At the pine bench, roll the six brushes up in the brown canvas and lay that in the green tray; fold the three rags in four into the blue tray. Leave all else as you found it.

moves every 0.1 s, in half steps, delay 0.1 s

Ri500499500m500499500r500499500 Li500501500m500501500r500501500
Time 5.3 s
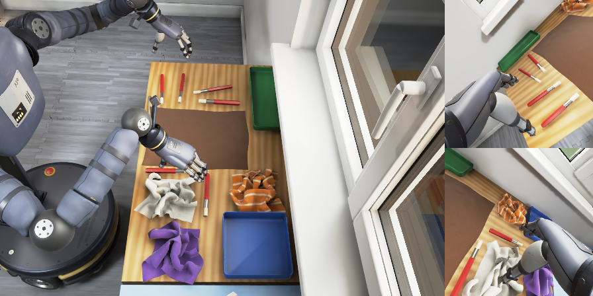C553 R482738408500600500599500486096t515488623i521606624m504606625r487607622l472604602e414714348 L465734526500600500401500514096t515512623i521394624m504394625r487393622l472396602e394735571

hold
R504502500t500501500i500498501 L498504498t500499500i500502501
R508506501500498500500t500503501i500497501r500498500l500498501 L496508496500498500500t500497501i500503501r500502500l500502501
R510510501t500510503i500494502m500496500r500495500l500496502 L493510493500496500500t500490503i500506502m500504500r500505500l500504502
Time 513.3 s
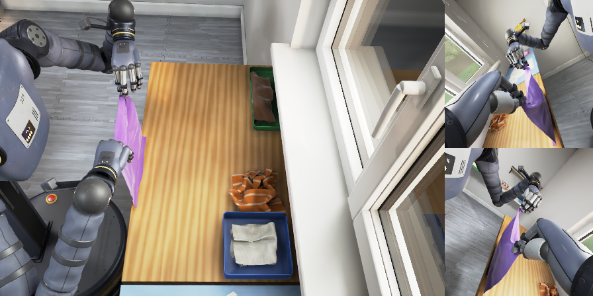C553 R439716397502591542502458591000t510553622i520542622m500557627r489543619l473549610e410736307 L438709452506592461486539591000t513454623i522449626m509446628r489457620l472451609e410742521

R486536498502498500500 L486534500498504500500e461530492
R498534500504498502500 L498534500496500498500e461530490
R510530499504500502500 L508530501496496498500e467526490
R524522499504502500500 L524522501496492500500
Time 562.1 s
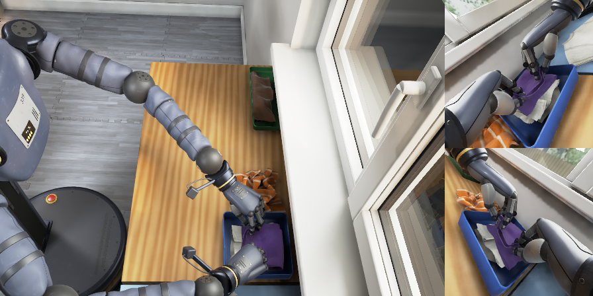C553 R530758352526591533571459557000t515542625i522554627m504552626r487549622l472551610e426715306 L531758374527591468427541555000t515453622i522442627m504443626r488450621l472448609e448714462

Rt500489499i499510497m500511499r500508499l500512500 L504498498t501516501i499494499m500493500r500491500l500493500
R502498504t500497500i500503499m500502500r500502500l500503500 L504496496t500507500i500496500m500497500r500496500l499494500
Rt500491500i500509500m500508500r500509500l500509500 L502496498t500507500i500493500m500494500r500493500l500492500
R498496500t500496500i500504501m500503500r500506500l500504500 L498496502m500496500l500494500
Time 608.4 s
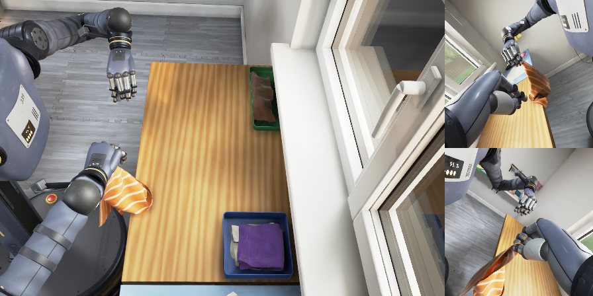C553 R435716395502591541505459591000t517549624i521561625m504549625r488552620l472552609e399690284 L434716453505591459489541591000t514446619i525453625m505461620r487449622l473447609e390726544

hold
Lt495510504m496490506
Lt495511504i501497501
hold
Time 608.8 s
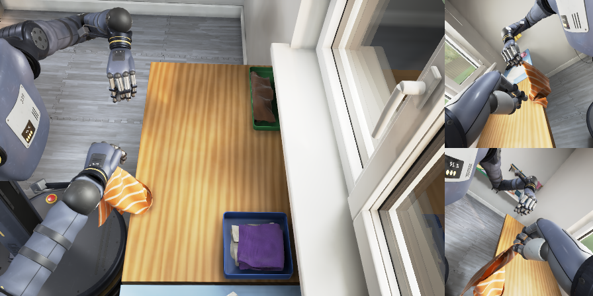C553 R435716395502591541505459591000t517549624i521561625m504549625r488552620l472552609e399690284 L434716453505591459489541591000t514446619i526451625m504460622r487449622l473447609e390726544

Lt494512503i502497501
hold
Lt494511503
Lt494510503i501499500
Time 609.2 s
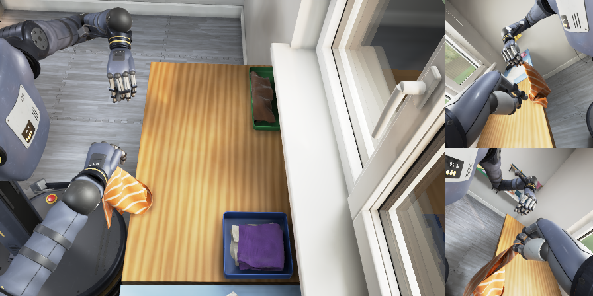C553 R435716395502591541505459591000t517549624i521561625m504549625r488552620l472552609e399690284 L434716453505591459489541591000t515446619i527450626m504460621r487449622l473447609e390726544

Lt494509503
hold
Lt494508503m496491505
hold
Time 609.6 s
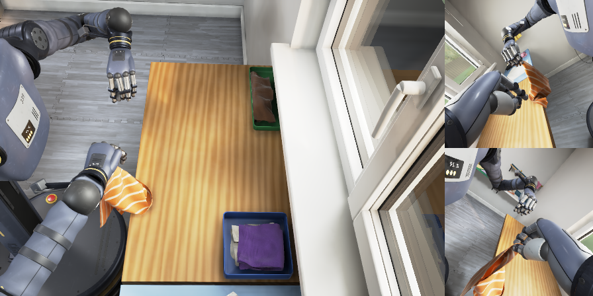C553 R435716395502591541505459591000t517549624i521561625m504549625r488552620l472552609e399690284 L434716453505591459489541591000t515447619i527450625m504460622r487449622l473447609e390726544

Li499500500
hold
hold
hold
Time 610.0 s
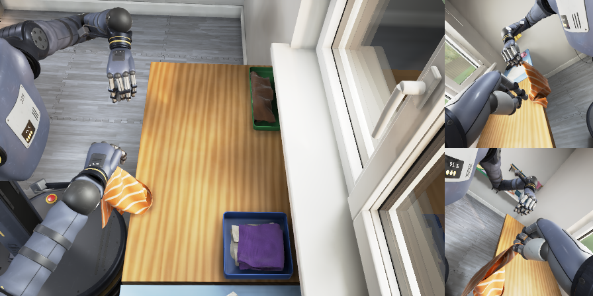C553 R435716395502591541505459591000t517549624i521561625m504549625r488552620l472552609e399690284 L434716453505591459489541591000t515447619i527450625m504459622r487449622l473447609e390726544

hold
hold
hold
R504494500500502500500 L503504506498498500500
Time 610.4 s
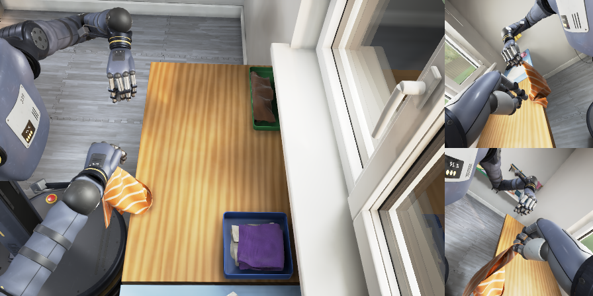C553 R435716395502591541505459591000t517549624i521561625m504549625r488552620l472552609e399690284 L434716453505591459489541591000t515447619i526450625m504459622r487449622l473447609e390726544

R508484499500504500500 L507510513498494500500
R516470498500508500500 L515516525496490498500t494511503i500499500m496490505r500499500l500498500
R522460496498510500500 L520520532492486499500t494514503i501497500m496489505r500497500l500496500
R528452495498512500500 L520524536492484499500t494521504i500489501m495482506r500494500l500493500
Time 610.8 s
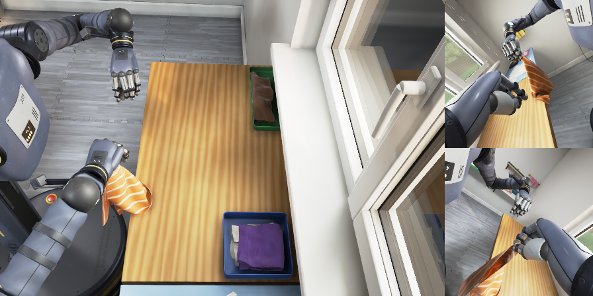C553 R438711395504591540509459591000t517549624i521561625m504549625r488552620l472552609e400689284 L437718457508590457485544589000t514447619i526450625m504459622r487448622l473446609e385727545

R530448495500514500500 L522526540492484497500t494517504i500493501m496487505l500496500
R529448493500514500500 L525526542492484497500t495518503i499490501m498486503r500492500l500493500
R527450493500514500500 L522526540492484499500t500506501i498498500m499494501r501497499l500496500
R527452493500516500500e504478502 L518528538494484499500t502508501i499493500m499490501r500495499l500492500
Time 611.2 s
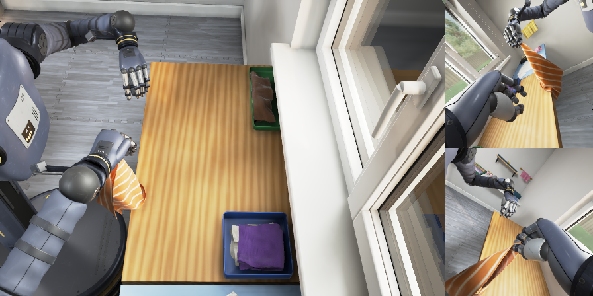C553 R444700393508592539518460590000t517549624i521561625m504549625r488552620l472552609e402686285 L442724465515586452475550583011t509467623i526439626m500443627r487439622l473439609e374733542

R527454491502518500500e500476502 L512528535494484497500t503501500i498499499m499496500r501499499l499497500
R527456489502520500500i500491497 L505530532496484496500t503506500i499494499m499493500r501495500l499493500
R527460487500520498500 L501530526496484498500t502501500i498498499m499497500r501498500l500499500
R527460487500520498500 L499532524496484498500t502506500i498493500m499492500r500494500l500494500
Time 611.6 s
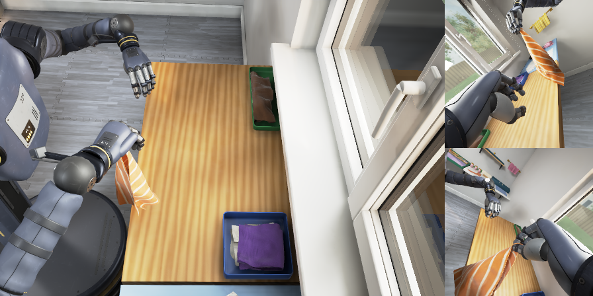C553 R450690391514591539531459586000t517549623i521561625m504549625r488552620l472552609e403681285 L445730473522584450466555576022t512472623i524435625m500437627r487434622l472432609e364740537

R527460489502520500500 L499532524496484498500t501503500i498497500m499496500r500497500l500497500
R525462489502520500500 L498530522498486496500t501506500i499494500m499492500r500494500l500494500
R521466490500518498500 L498526520498488496500t501503501i499498500m499497500r501498500l500497500
R515474492500512498500 L498520516498490498500t501504501i499496500m499495500r501497500l500496500
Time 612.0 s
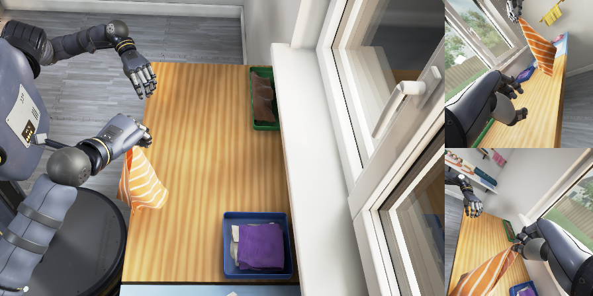C553 R457681389520591537543458580000t518549623i521561625m504549625r488552620l472552609e403678286 L445737478530582450459558570033t514477624i522429625m499430627r486428622l472427609e354745531

R510484495500508500500 L499514510498494500500
R506492497 L500506504
R502498500
hold
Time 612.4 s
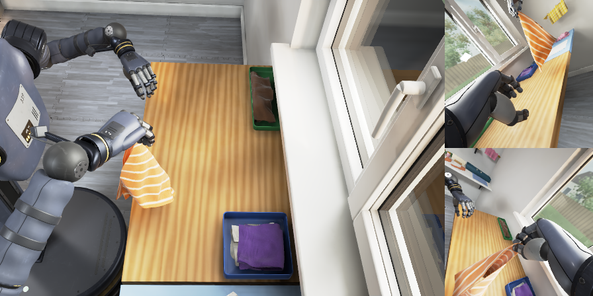C553 R459678388522591536547458578000t518549623i521561625m504549625r488552620l472552609e404677286 L445739480532581450456559568038t514480624i521427625m499428627r487426622l472424609e350747527

hold
hold
hold
hold
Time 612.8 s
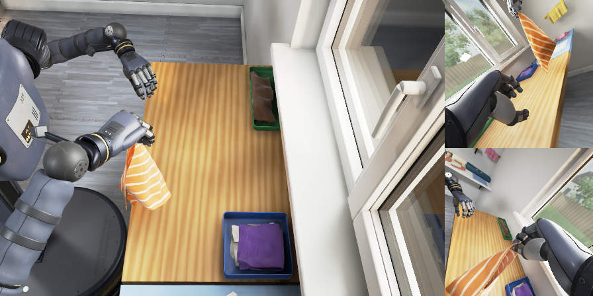C553 R458678388522591535547458578000t518549623i521561625m504549625r488552620l472552609e404677286 L444739480532581450456559568038t514480624i521426625m499427627r487426622l472424609e350747527

Lt501500500
hold
hold
hold
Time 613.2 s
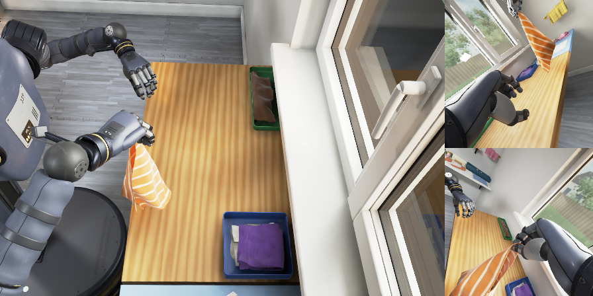C553 R458678388522591535547458578000t518549623i521561625m504549625r488552620l472552609e404677286 L444739480532581450456559568038t515480624i521426625m499427627r487426622l472424609e350746527

hold
hold
hold
hold
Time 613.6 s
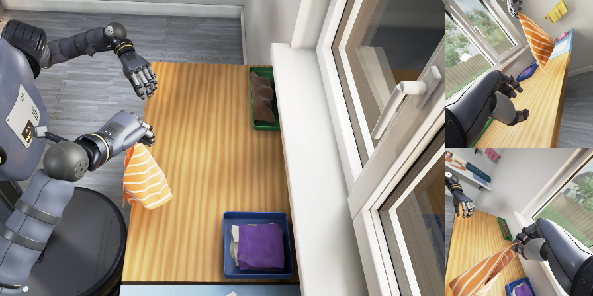C553 R458678388522591535547458578000t518549623i521561625m504549625r488552620l472552609e404677286 L445739480532581450456559568038t515480624i521426625m499427627r487426622l472424609e350746527

hold
hold
hold
hold
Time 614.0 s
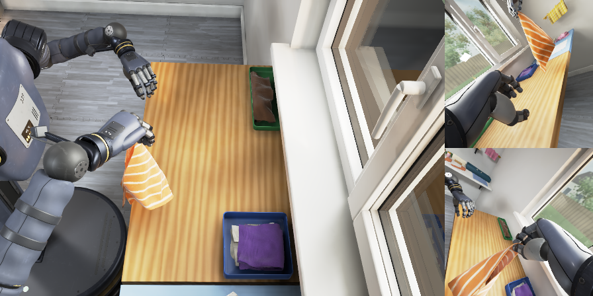C553 R458678388522591535547458578000t518549623i521561625m504549625r488552620l472552609e404677286 L445739480532581450456559568038t515480624i521426625m499427627r487426622l472424609e350746527

hold
hold
hold
hold
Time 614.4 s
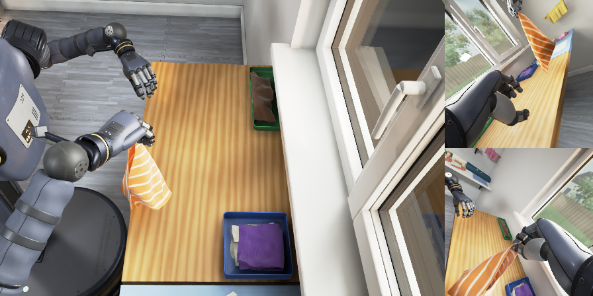C553 R458678388522591535547458578000t518549623i521561625m504549625r488552620l472552609e404677286 L445739480532581450456559568038t515480624i521426625m499427627r487426622l472424609e350746527

hold
hold
hold
hold
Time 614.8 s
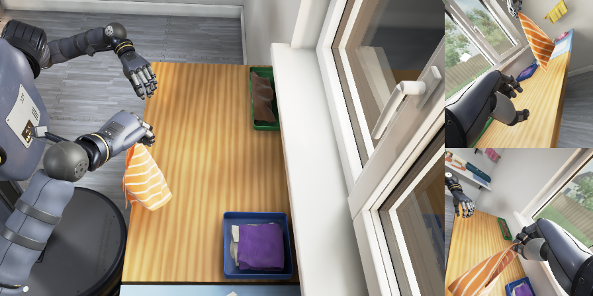C553 R458678388522591535547458578000t518549623i521561625m504549625r488552620l472552609e404677286 L445739480532581450456559568038t515480624i521426625m499427627r487426622l472424609e350746527

hold
hold
hold
hold
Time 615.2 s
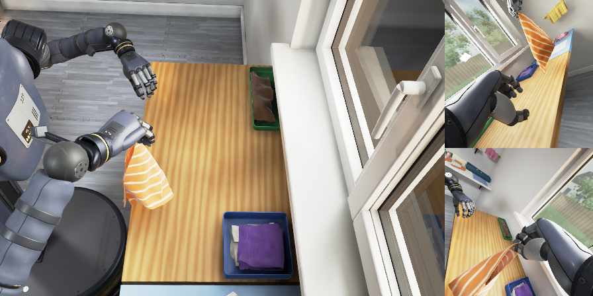C553 R458678388522591535547458578000t518549623i521561625m504549625r488552620l472552609e404677286 L445739480532581450456559568038t515480624i521426625m499427627r487426622l472424609e350746527

hold
hold
hold
hold
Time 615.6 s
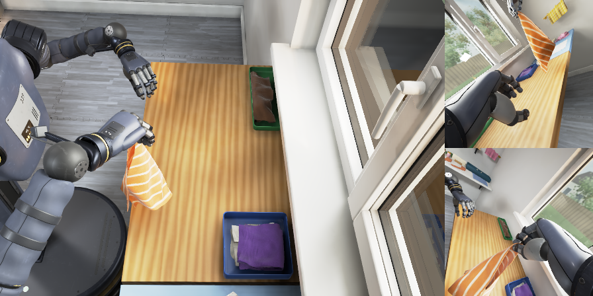C553 R458678388522591535547458578000t518549623i521561625m504549625r488552620l472552609e404677286 L445739480532581450456559568038t515480624i521426625m499427627r487426622l472424609e350746527

hold
R500500502
R499500508
R496500519
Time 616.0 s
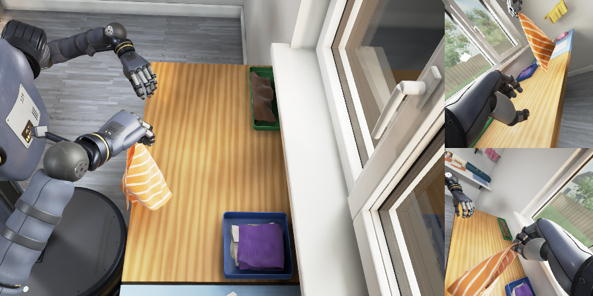C553 R459678388522591536547458578000t518549623i521561625m504549625r488552620l472552609e404677286 L444739480532581450456559568038t515480624i521426625m499427627r487426622l472424609e350746527

R492500535
R489500549
R488500560e539474526
R487500568502500500500e541470530
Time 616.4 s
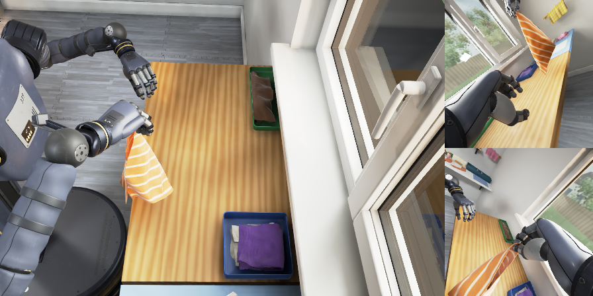C553 R457679397522591535547458578000t518549623i521561625m504549625r488552620l472552609e409674289 L444739480532581451456559568038t515480624i521426625m499427627r487426622l472424609e350746527

R486500570
R486500570
R485500568
R485500568
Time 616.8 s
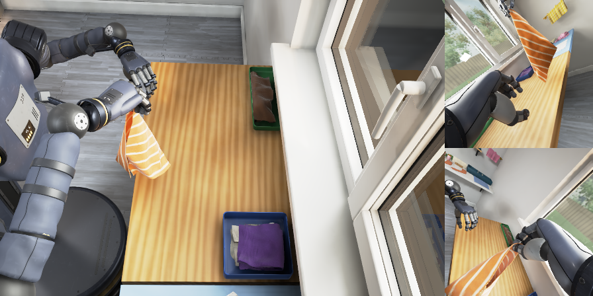C553 R454679412522591536547458578000t518549623i521561625m504549625r488552620l472552609e420668298 L444739480532581451456559568038t515480624i521426625m499427627r487426622l472424609e350747528

R485500568
R487502568e540468556
R487504566
R486504560
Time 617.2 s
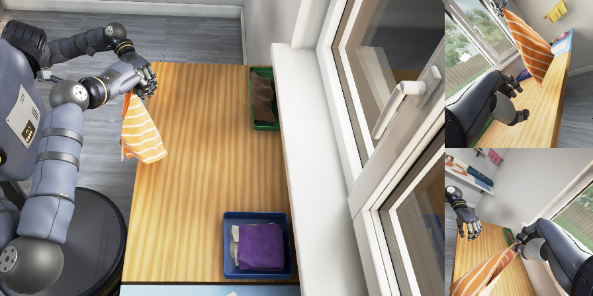C553 R451679427522591536547458578000t518549623i521561625m504549625r488552620l472552609e430661310 L445739480532581451456559568038t515480624i521426625m499427627r487426622l472424609e350747528

R489512545
R491520531
R492528517500500500500
R495532507
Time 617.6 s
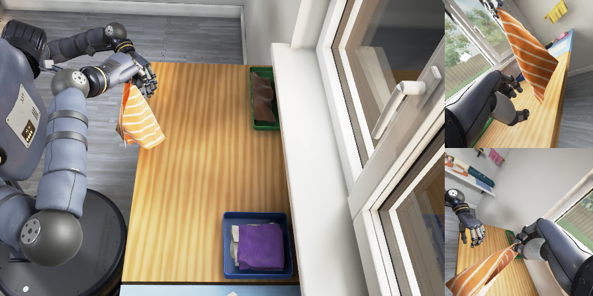C553 R448682437522591536547458578000t518549623i521561625m504549625r488552620l472552609e436658320 L445739480532581450456559568038t515480624i521426625m499427627r487426622l472424609e350747528

R496534498498498502500
R495536490496498502500
R498536480494496503500e492510483
R497536472492494505500e487512475
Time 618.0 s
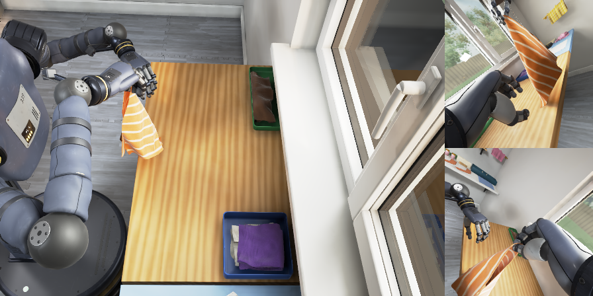C553 R447690436520592534547460579000t518549623i521561625m504549625r488552620l472552609e438662320 L445739480532581450456559568038t515480624i521426625m499427627r487426622l472424609e350747528

R497536468492494505500
R498538466492496505500
R500536466492494503500
R500534466492494503500
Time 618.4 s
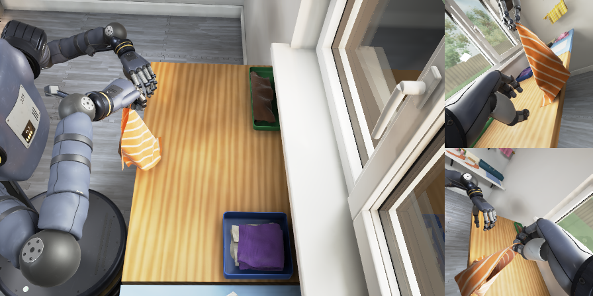C553 R447699428516594530545466583000t518549623i521561625m504549625r488552620l472552609e435666314 L445739480532581450456559568038t515480624i521426625m499427627r487426622l472424609e350747528

R500534464494494503500
R500534464494492503500
R500534466494492503500
R500534466494494503500
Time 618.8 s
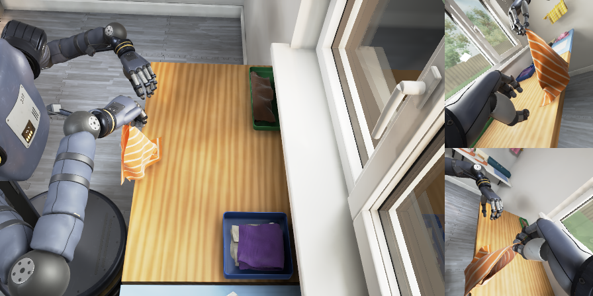C553 R447706420512596526540471587000t518549623i521561625m504549625r488552620l472552609e431671307 L444739480532581450456559568038t515480624i521426625m499427627r487426622l472424609e350747528

R500532468494494503500
R501526472496494502500
R500518482496496502500e486502483
R499512488
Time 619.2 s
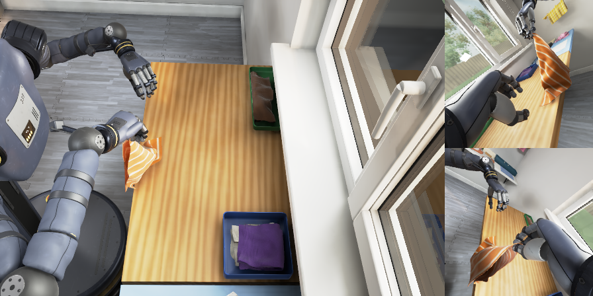C553 R447713414509597523537475589000t518549623i521561625m504549625r488552620l472552609e426675301 L445739480532581450456559568038t515480624i521426625m499427627r487426622l472424609e350747528

hold
hold
hold
R502500500
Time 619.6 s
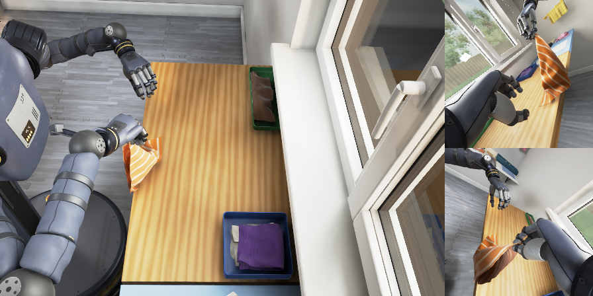C553 R447714413509597523537476590000t518549623i521561625m504549625r488552620l472552609e425675300 L445739480532581450456559568038t515480624i521426625m499427627r487426622l472424609e350747528

hold
hold
hold
hold
